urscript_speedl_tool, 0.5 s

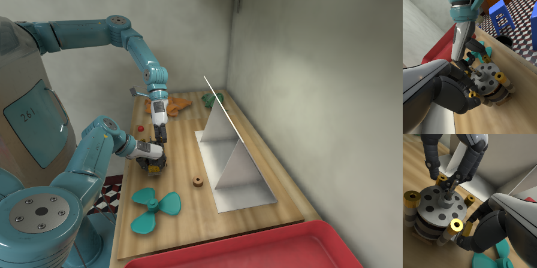R -157 482 461, -3 99 16, 99 0 17, 18, tips 15 23 124, 15 68 125, 6 45 63. L -145 436 561, 0 100 0, -28 0 96, 7, tips 16 -34 124, 24 -57 125, 5 -56 125. Base. Camera 547, 0 60 80, 100 -1 0

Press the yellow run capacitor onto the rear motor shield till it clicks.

speedl(in_tool([0.004, 0.000, -0.016, 0.00, 0.00, 0.00]), a=5) # right
rq_move(247) # right
set_thumb([0.000, 0.000, 0.000]) # right
set_index([0.000, 0.000, 0.000]) # right
set_middle([0.000, 0.000, 0.000]) # right
speedl(in_tool([0.001, -0.001, -0.007, 0.00, 0.00, 0.00]), a=5) # left
rq_move(255) # left
set_thumb([0.000, 0.000, 0.000]) # left
set_index([0.000, 0.000, 0.000]) # left
set_middle([0.000, 0.000, 0.000]) # left
set_base([0.000, 0.000, 0.000])
